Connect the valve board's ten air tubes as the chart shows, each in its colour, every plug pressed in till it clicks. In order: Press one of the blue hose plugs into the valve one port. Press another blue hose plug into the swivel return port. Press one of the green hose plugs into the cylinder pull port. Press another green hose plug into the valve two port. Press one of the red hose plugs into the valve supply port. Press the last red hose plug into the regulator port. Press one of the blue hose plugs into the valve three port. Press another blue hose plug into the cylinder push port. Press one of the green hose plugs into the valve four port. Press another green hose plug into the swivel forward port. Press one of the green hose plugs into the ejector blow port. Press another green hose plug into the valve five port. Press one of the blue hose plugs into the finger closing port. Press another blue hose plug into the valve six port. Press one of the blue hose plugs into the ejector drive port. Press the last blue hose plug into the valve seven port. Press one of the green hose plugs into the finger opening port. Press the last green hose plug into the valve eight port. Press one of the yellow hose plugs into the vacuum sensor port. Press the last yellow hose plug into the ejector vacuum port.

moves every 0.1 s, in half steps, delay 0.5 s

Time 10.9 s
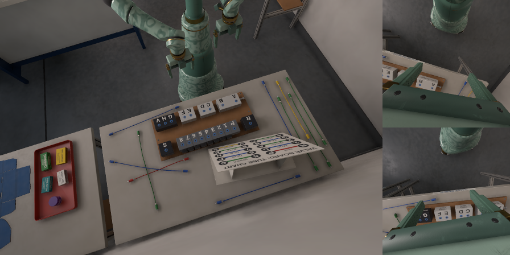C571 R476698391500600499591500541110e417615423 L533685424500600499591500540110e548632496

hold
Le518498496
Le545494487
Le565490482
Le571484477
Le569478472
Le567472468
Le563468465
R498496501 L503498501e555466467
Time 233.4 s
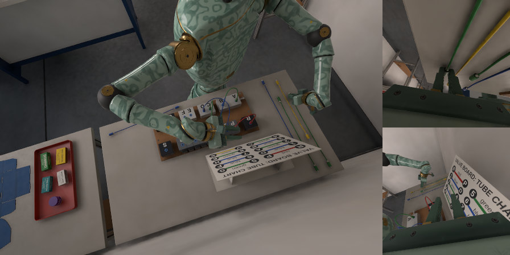C571 R538669298587548509510500401024e423635321 L630743377482581556405500470012e632666410

R531500505495486494500 L495468504500502500500
R551502509491478491500 L491472509500504500500
R575502513483468488500 L488478512500506500500
R591504514477460489500 L485484516500508500500
R595506514471458496500 L485486516500508500500
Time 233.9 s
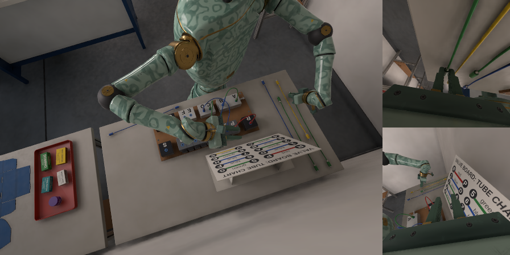C571 R538669298588547510511500401024e424636320 L630739377482581556405500470012e634663411

R596508516466458503500 L485488516500506500500
R592508516461460507500 L485490516501506502500
R582510514459462513500 L487490515501506502500
R573510509458466518500 L486490513500506500500
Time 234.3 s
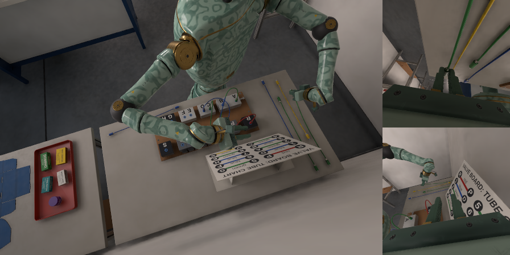C571 R551669300588543523530489405024e438658309 L628734379485581557404500474012e637659414

R567510506457470521500 L486490513500506500500
R562510504455472521500 L488492512500506500500
R557510504454474524500 L490492511500504500500
R554508501453476527500 L489492510500504500500
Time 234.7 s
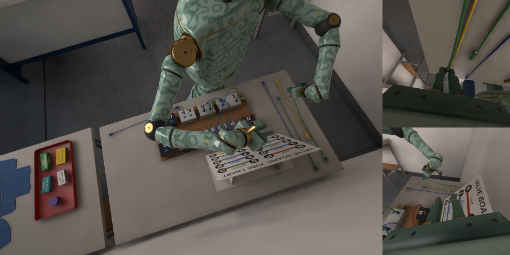C571 R571671303577552536557469424024e465666299 L625732382487581557402500479012e639658417

R550508498452478529500 L489492510501504502500
R547506497450480530500 L492494511501504502500
R545506496448480531500 L492494511500504500500
R544504495448482531500 L491494509500504500500
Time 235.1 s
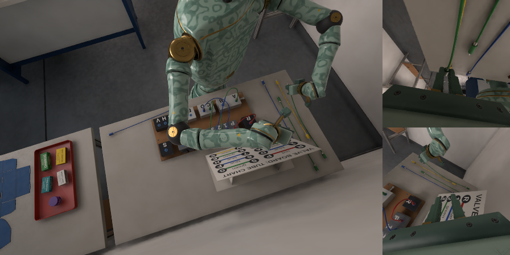C571 R585674304559574532577459452024e487656296 L623730385490581558401500483012e640656418

R543502493448484531500 L491492509500504500500
R543502493448486529500 L491492509500504500500
R544502495448488529500 L491494509500504500500
R542500495450490526500 L491494509500504500500
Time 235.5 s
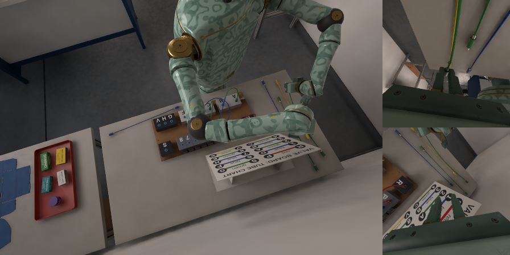C571 R596675304538592510591465480024e508641300 L621729387491581558401500486012e641655420

R536498496458492522500 L493494508500504500500
R525498497470494516500
R514500498482496509500 L496498502
R506502499 L496498502
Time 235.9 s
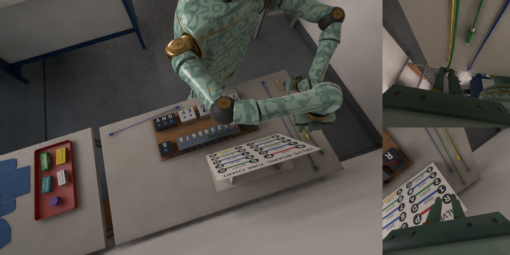C571 R605676302517596477599483501024e527629311 L619728388494581558401500489012e641655420

R503500501498500501500
hold
hold
R498500501 B500501501
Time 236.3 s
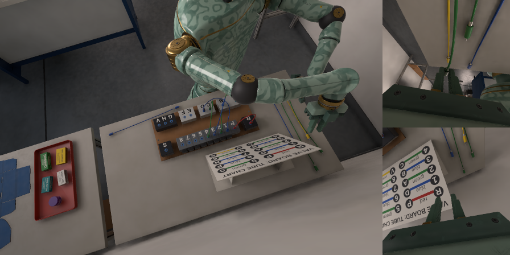C571 R612676301505588452600499508024e538626323 L618727390495581558400500491012e641654421

B500505511
B498513528
B497521544
B496526553
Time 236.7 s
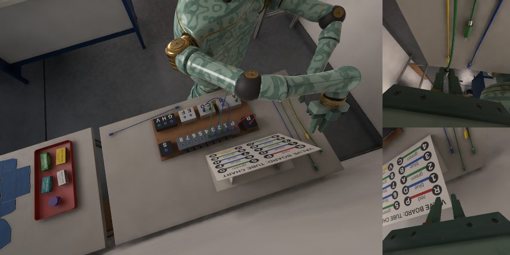C571 R613676301504587450600500509024e539626323 L618727390495581559400500491012e641654421

B496526554
B497522545
R494498496499500498500 B498513528
R496500495
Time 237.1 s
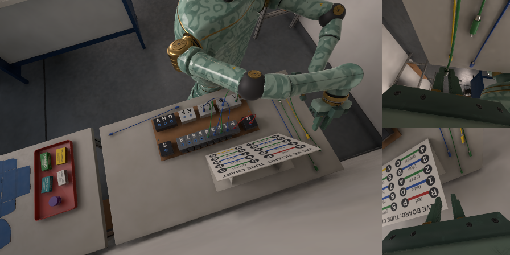C571 R621676309507587451599500514024e549626329 L621727397492581559401500486012e645654434

hold
hold
hold
hold
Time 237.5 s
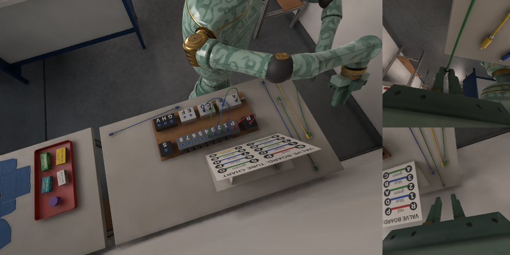C571 R644676334513587452596500528024e567626341 L631727422483581556404500472012e648654457

hold
hold
hold
hold
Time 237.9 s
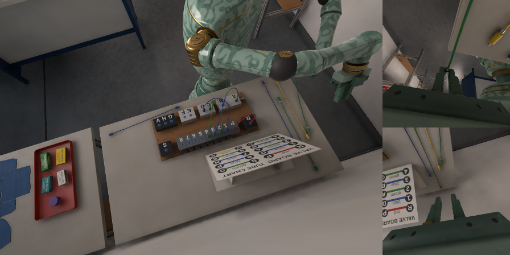C571 R644676335514587452596500529024e567626341 L631727422483581556404500471012e648654458

R498508501 L491500504
R497522499 L482500509
R499546498 L472500516
R499566498 L466502521
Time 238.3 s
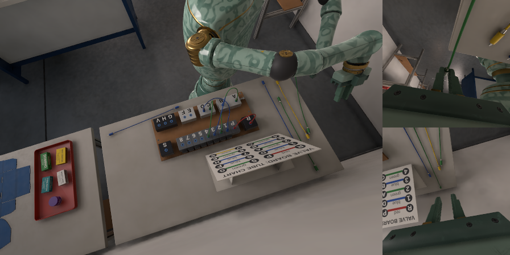C571 R644676335514587452596500529024e567626341 L631727422483581556404500471012e648654458

R498586501 L460504523
R497598499 L458504522
R497606499 L461504521
R497604499 L468502517501500502500
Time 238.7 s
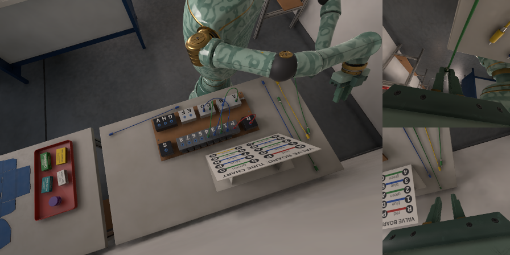C571 R644680335515587452596500529024e567629340 L629727424483581556404500471012e648655459

R498604501 L474502515
R498600501e506570513 L480502509
R498586501e502564514 L487502506
R498568501
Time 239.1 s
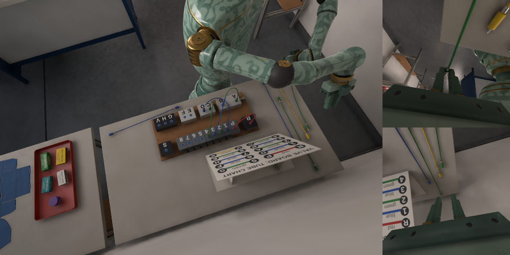C571 R644699335514587452596500529024e569641340 L620728428483581556404500471012e648657462

R500542500 L498502501
R500524500
hold
R498502501 L498500501
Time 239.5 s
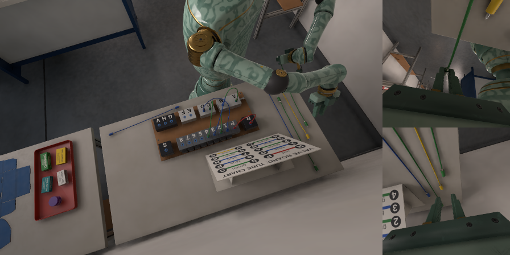C571 R644721335514587452596500528024e570655342 L615729431483581556404500471012e648659463

hold
hold
R500500500498500501500 L500500500
hold
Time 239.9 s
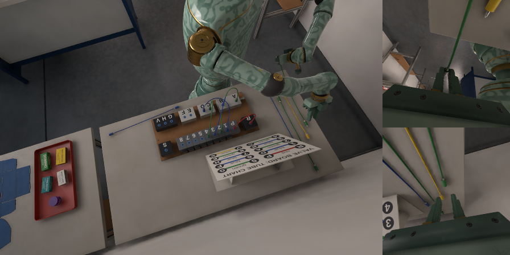C571 R644729334514587453596500529024e570659344 L615729431483581556404500471012e648659463

hold
R500504500
R500514500
R503528501500502500500
R504538500500504500500
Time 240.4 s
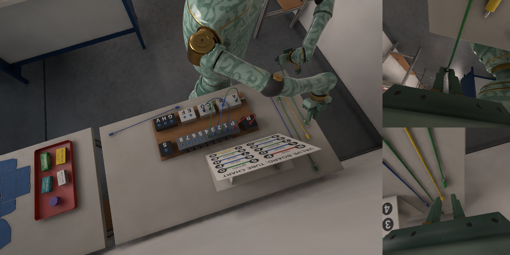C571 R644730334514587452596500529024e570659345 L615729431483581556404500471012e648659463

R503540501
R502536499
R502532499
R498528501
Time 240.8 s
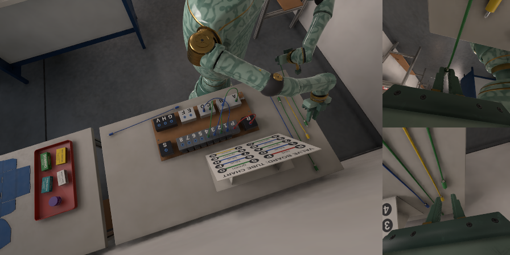C571 R645732334514586452596500529024e570662346 L615729431483581556404500471012e648659463

R498520501
R500512500
hold
hold
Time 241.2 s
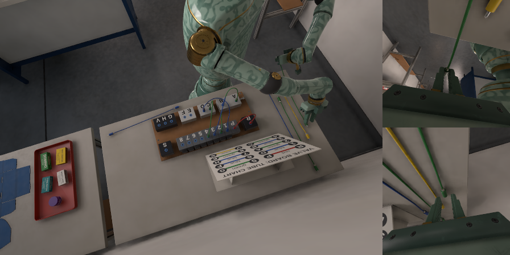C571 R645740334513587452596501527024e571668353 L615729431483581556404500471012e648659463

hold
R500502500502500499477
R500500500
hold
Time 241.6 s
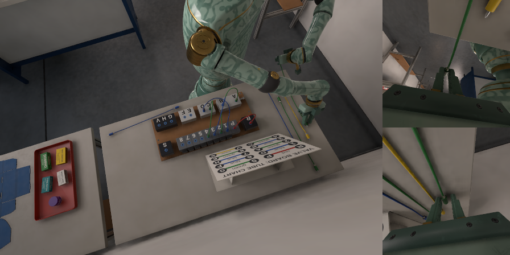C571 R645743334513586451596500527024e571669354 L615729431483581556404500471012e648659463

R498498501
hold
hold
hold
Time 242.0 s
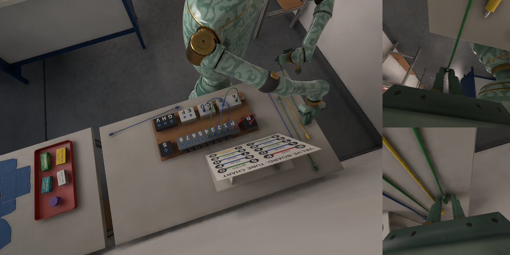C571 R646743334514587452596500527012e571669353 L615729431483581556404500471012e648659463

hold
R498494501 L500494500
R499486503 L501486497
R498474505 L500476496500502500500
R497464508 L501464493
R497448508504502498500 L500450491496502502500
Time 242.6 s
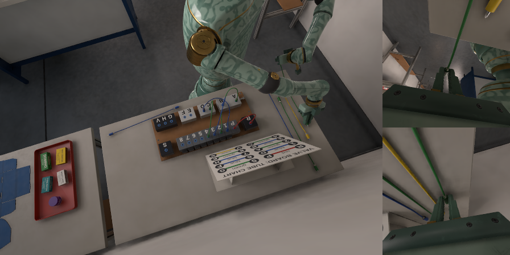C571 R645743334514587452596500527012e571669353 L615729431483581556404500471012e648659463

R501430506508504494500 L499438494492502506500
R502414504514506491500 L496428497487504510500
R501404502517508490500e482448449 L496420500484506512500
R503394501521508488500 L496414500480506514500
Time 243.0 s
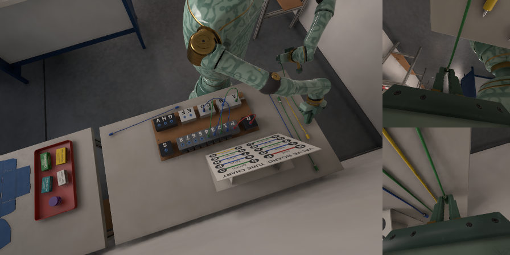C571 R645739335514587452596499527012e571665350 L616725430483581556404500472012e649656463

R503394501523508487500 L495414498480506514500
R502390499524510486500 L491412495477508513500
R497392499526510485500 L486414489476508514500
R491394495529510486500 L478416482474510515500
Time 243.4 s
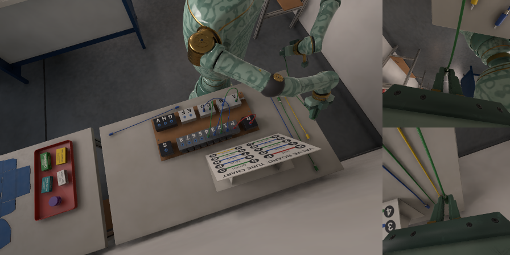C571 R645721336518589459597491523012e568654340 L615710429480585549403491476012e650648469

R486394489530512488500 L470416474472510516500
R476396483532512487500 L461418465469510515500
R470402479533512486500e452482454 L453422456467512514500
R462410476538514486500e449492453 L440428444462514514500
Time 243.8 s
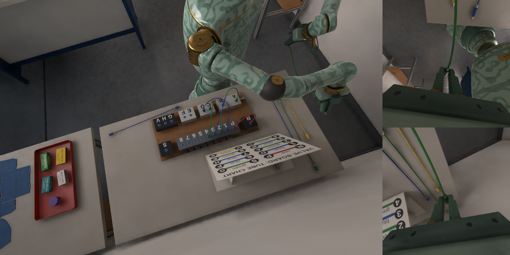C571 R646699336525593473597478514012e563643330 L613691428474590535404479484012e650640477

R457422474541516489500e444496456 L433438434459514513500
R451440472543516488500 L427454426456514514500e498518450
R448458474544516490500 L423468422453514513500e498530444
R443476474548514493500 L422482415452514510500e494534436
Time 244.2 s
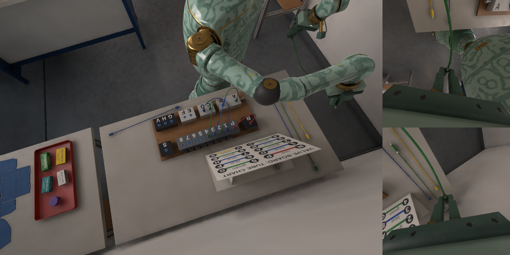C571 R641677333533594492595467500012e553636321 L606674421468593517405467498012e650636478

R441486477548514495500 L423490408452514507500
R437492484547514496500 L427494402453514504500
R431496491546512498500 L432496399453512504500
R428496499542510500500 L441496400454510502500
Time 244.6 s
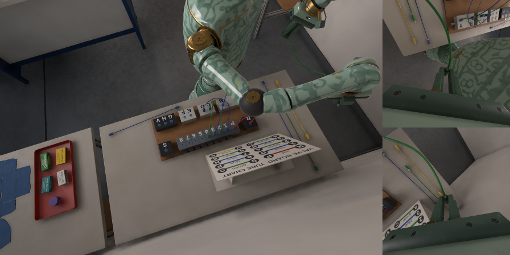C571 R631663327541590516590463478012e540637312 L591664406461592492409463520012e650638468

R428496501540508501500 L447496399458508500500
R428496499541506503500 L447496399459508497500
R430496493544506504500 L445496402456508496500
R437496488539504503500 L444496414458506496500
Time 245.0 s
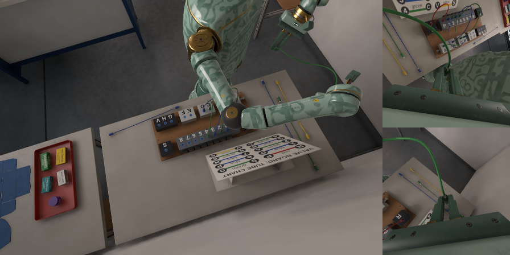C571 R618661323546579541586471458012e526646304 L576662386456584468413470540012e647643453

R448496485535504503500 L447496430464504495500
R464496489526502503500 L459496451474502497500
R477498493517502503500 L474498468482502500500
R489498496 L488500484491502500500
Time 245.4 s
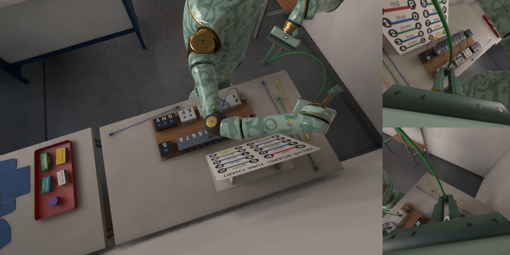C571 R603660323548564559583486447012e511654302 L565661365455572447416486553012e641647439

L496500495
R499500503
hold
hold
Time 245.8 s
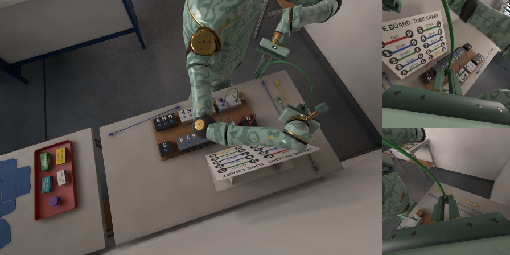C571 R594659320549553570582499443012e503657301 L557660354455562436418499557012e636650431

hold
hold
B498499501
B495496502
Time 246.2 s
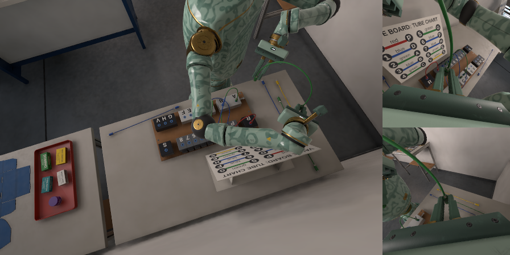C571 R594659320548552570582500443012e503657301 L556661353455561435418500557012e636650431

R498498501 B492493503
B488490504
B484487505
B481484506
B478482507
B475479509
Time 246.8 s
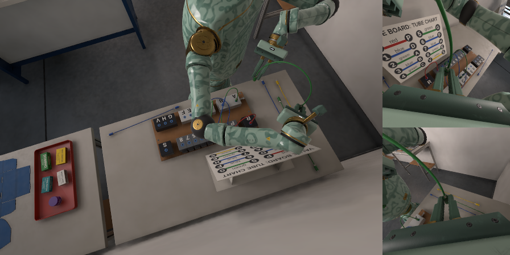C571 R592659320548553570583500444012e501657301 L555661353455561435418500557012e633650431

B472477510
B469474510
B467473511
B465471512
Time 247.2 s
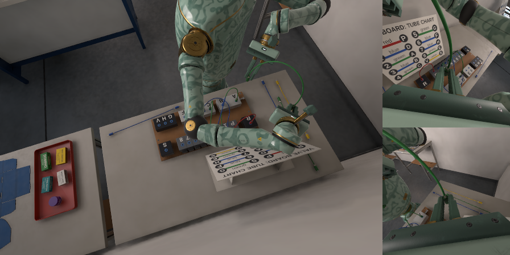C571 R584659321547552571584500445012e493657300 L546661353456561434417500555012e623650432

B463469512
B462468513
B461467514
B461467513
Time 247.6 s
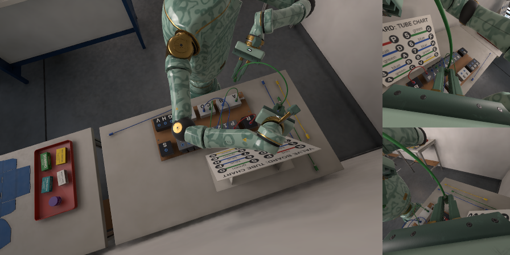C571 R571659321545552572585500448012e481657298 L532661353458561433415500553012e607650434

B460467513
B459466514
B459466514
B460467513
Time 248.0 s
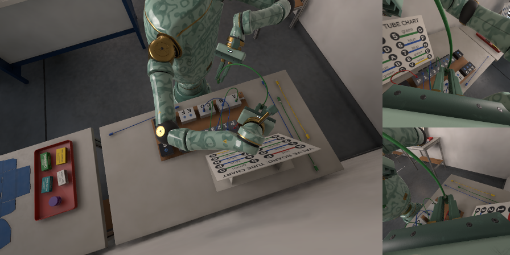C571 R554659322542552574587500451012e465657295 L514661352461561431413500549012e586650436

B461468513
B462468513
B464469512
B466471511
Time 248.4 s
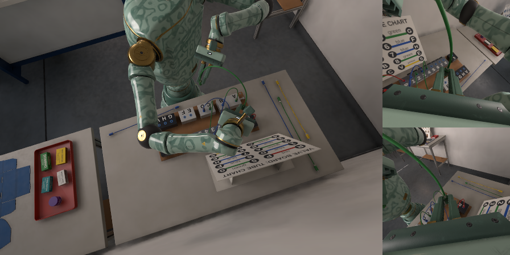C571 R537659322539552576589500455012e449657291 L495661350464561430411500546012e564650437

B467473511
B469475511
B472477510
B475479508
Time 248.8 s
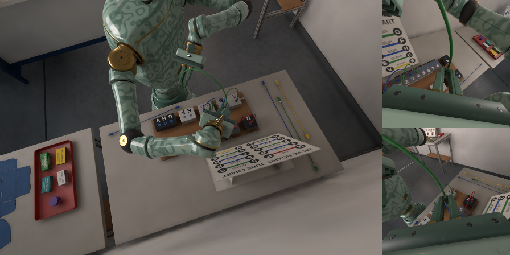C571 R520659320536552577591500458012e433657287 L477661347466561428409500542012e543650437

B479482507
B482485506
B484487505
B488490504
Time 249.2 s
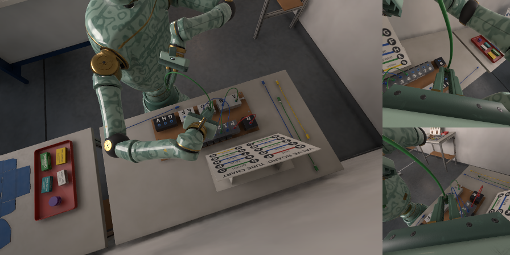C571 R506659319534552578592500461012e421657283 L463661345469561427408500539012e526650436

B492493503
B495496502
hold
hold
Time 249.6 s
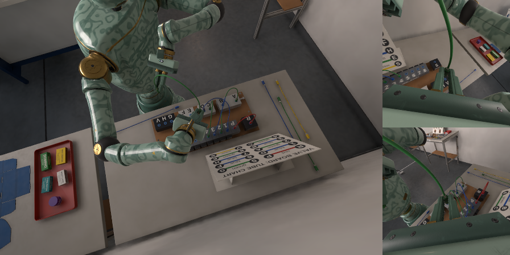C571 R498659318532552579593500463012e413657280 L454661343470561427407500538012e515650436

hold
hold
hold
R497508499 L498508501
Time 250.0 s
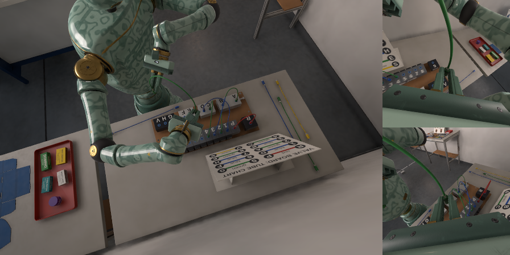C571 R496659318532552579593500463012e411657280 L452661342470561427407500537012e512650436

R495522498 L496522500
R492544497 L495542498
R489562496 L493562499
R488582494500502500500 L493582499
R489596496 L493594499
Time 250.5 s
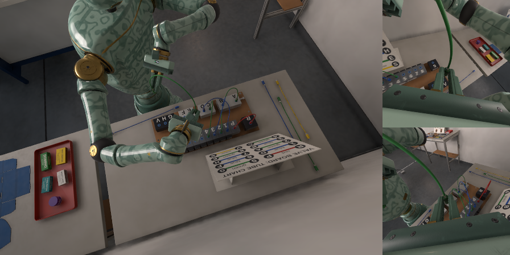C571 R496660318532552579593500463012e411657280 L452661342470561427407500537012e512650436

R489604496 L493600499500502500500
R489606496 L493602499
R489604496 L494602501
R492602497500502500500 L496600500
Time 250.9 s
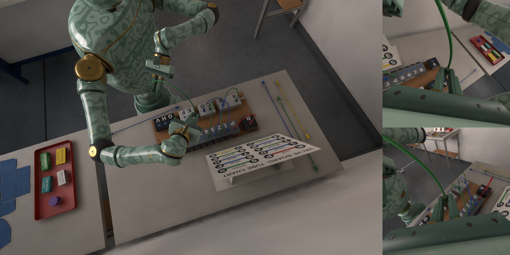C571 R494670317532552579593500463012e407662280 L451671342470561427407500537012e511659436

R495600498 L496598500
R496596500 L496592502
R498580501 L499576503497500499500
R498562501 L499560503
